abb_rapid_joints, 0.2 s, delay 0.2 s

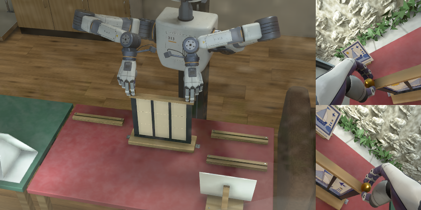R joints 121 40 -99 114 82 -73 66, 520 -94 297, 0 0 -100, 98 19 0, 20, tips 15 29 124, 24 64 126, 6 62 125, -10 41 58, -21 41 53. L joints 141 38 -119 122 89 -81 99, 482 160 298, -1 0 -100, -92 -38 1, 20, tips 16 -29 124, 23 -62 125, 6 -65 124, -10 -41 58, -21 -40 53. Torso joints 644. Base. Camera 1814 577 1419, -71 -30 -64, -36 93 -4
T_ROB_R: MoveAbsJ [120.7,39.9,-99.4,114.1,82.4,-73.3,66.1], vmax, fine, tool0;
T_ROB_R: g_MoveTo 19.6;
T_ROB_R: Set_thumb [14.7,28.5,124.3];
T_ROB_R: Set_index [24.1,63.8,125.8];
T_ROB_R: Set_middle [5.9,62.3,124.9];
T_ROB_R: Set_ring [-9.8,41.0,57.9];
T_ROB_R: Set_little [-21.4,40.5,52.6];
T_ROB_L: MoveAbsJ [140.5,38.3,-118.8,121.5,89.0,-80.9,98.6], vmax, fine, tool0;
T_ROB_L: g_MoveTo 19.5;
T_ROB_L: Set_thumb [16.0,-29.2,124.0];
T_ROB_L: Set_index [23.5,-62.0,124.9];
T_ROB_L: Set_middle [6.1,-65.4,124.5];
T_ROB_L: Set_ring [-9.9,-40.9,58.1];
T_ROB_L: Set_little [-21.5,-39.9,53.1];
Set_torso [643.6];
Set_base [0.0,0.0,0.0];

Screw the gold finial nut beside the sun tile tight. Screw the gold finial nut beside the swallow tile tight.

T_ROB_R: MoveAbsJ [125.0,23.9,-105.0,105.4,87.3,-97.8,113.3], vmax, fine, tool0;
T_ROB_R: g_MoveTo 4.9;
T_ROB_R: Set_thumb [15.9,39.7,121.5];
T_ROB_R: Set_index [22.3,55.5,123.0];
T_ROB_R: Set_middle [5.7,58.2,123.5];
T_ROB_R: Set_ring [-9.8,41.9,56.7];
T_ROB_R: Set_little [-21.1,41.0,52.1];
T_ROB_L: MoveAbsJ [134.2,55.0,-113.7,121.3,94.4,-59.8,40.8], vmax, fine, tool0;
T_ROB_L: g_MoveTo 4.7;
T_ROB_L: Set_thumb [14.2,-39.8,121.1];
T_ROB_L: Set_index [22.9,-58.8,123.8];
T_ROB_L: Set_middle [6.2,-62.9,123.1];
T_ROB_L: Set_ring [-10.0,-41.5,56.4];
T_ROB_L: Set_little [-21.6,-41.1,50.9];
Set_base [0.0,-0.1,0.0];
